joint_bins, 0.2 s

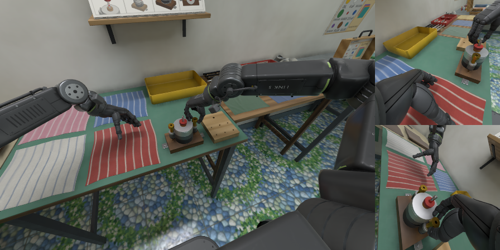R joints 124 62 -124 120 -91 44 -159, 485 -186 109, 0 0 -100, 78 62 0, 24, tips 13 21 104, 20 57 105, 5 58 105, -9 34 55, -18 33 50. L joints 90 34 -90 81 114 -64 15, 536 50 85, -52 -23 -83, -72 63 28, 81, tips 13 10 103, 18 -89 104, 3 -90 105, -11 -90 102, -24 -88 86. Torso joints 594. Base. Head -20 45. Camera 130 -29 467, 66 -24 -71, -34 -94 0

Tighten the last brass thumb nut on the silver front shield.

128 128 128 128 128 128 128 75 128 128 128 128 127 128 128 127 128 128 128 128 128 128 128 128 128 128 128 128 128 128 255 128 128 128 128 128 128 128 128 128 128 128 128 128 128 128 128 128 128 128 128 128
